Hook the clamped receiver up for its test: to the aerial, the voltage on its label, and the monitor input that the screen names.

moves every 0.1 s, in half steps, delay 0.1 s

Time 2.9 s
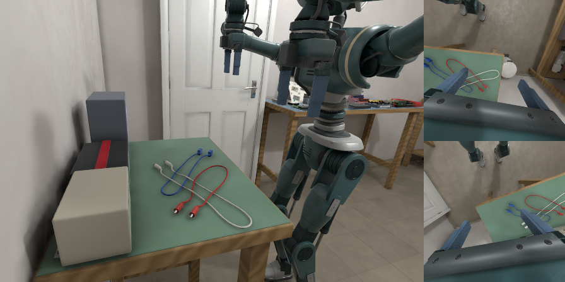C519 R518510472500600500520500402110e521474545 L543520370500600500520500402110e618462358

hold
B502502501
B508506503
B516513506
B525520509
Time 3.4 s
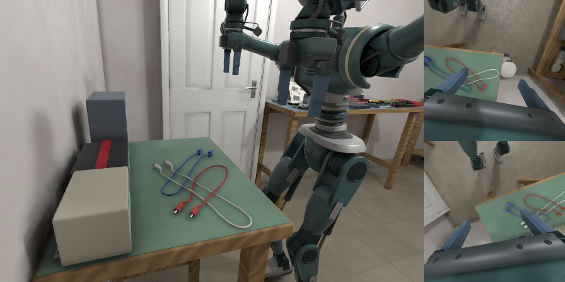C519 R516509468500600500521500402110e518474541 L542520366500600499520499402110e617462355

B532526512
B537530514
B541534515
B543536516
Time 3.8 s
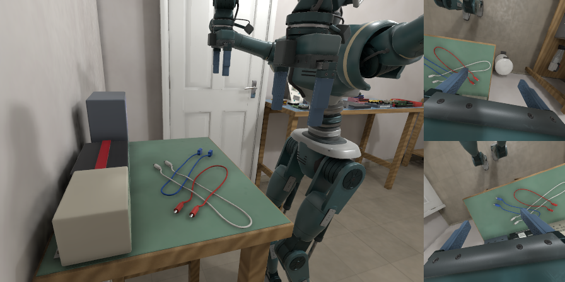C519 R505510449500600500525500403110e504474522 L534520348500600500524500403110e610462340

B544536517
B543535517
B541533515
B537530513
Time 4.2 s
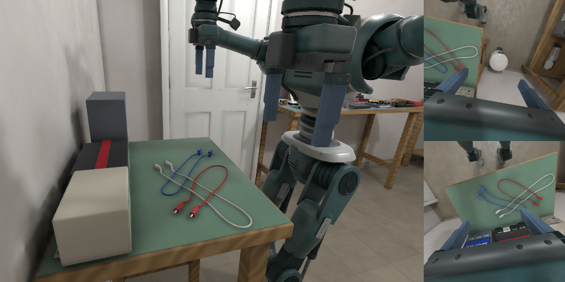C519 R492510424500600500530500405110e488474497 L526520325500600500529500404110e602462321

B531526512
B525521510
B518514507
B510507503
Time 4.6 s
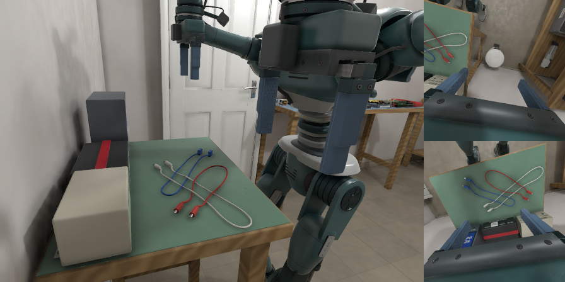C519 R484510409500600500533500405110e478474482 L522520311500600500532500405110e598462309

hold
hold
hold
hold
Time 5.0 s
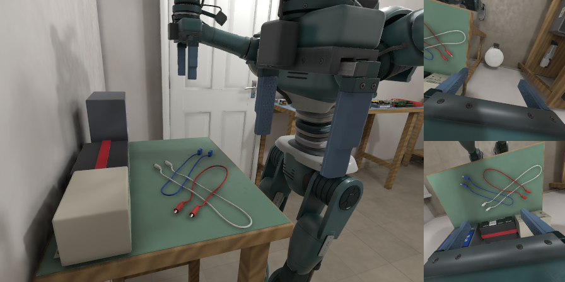C519 R484510409500600500533500405110e478474481 L522520311500600500532500405110e597462308

hold
hold
hold
E498500
E482504
